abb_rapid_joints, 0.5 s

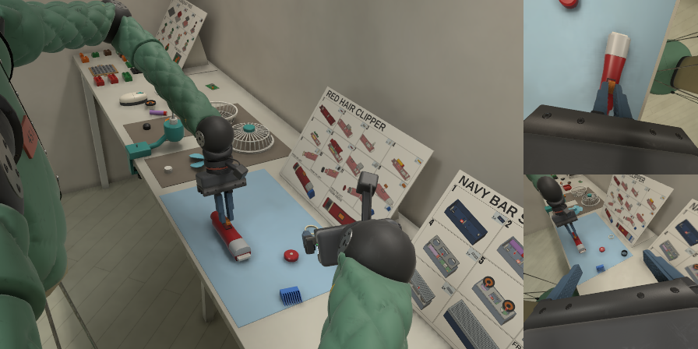R joints 9 70 -15 135 -89 44 -33, 578 -247 301, 38 76 -52, 92 -35 15, 110. L joints 75 55 -106 129 -113 58 -10, 531 151 67, 1 -27 -96, -100 -4 0, 11. Torso joints 757. Camera 189 -717 785, 38 75 -54, 90 -43 3
T_ROB_R: MoveAbsJ [8.6,70.1,-15.1,135.5,-89.0,43.7,-33.0], vmax, fine, tool0;
T_ROB_R: g_MoveTo 110.0;
T_ROB_L: MoveAbsJ [74.7,55.1,-106.3,128.6,-113.2,58.5,-10.5], vmax, fine, tool0;
T_ROB_L: g_MoveTo 10.7;
Set_torso [757.2];

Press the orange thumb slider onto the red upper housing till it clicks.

T_ROB_R: MoveAbsJ [8.6,70.1,-15.1,135.4,-89.0,43.7,-33.0], vmax, fine, tool0;
T_ROB_L: MoveAbsJ [74.0,54.7,-106.6,127.7,-113.7,58.0,-11.2], vmax, fine, tool0;
T_ROB_L: g_MoveTo 0.0;
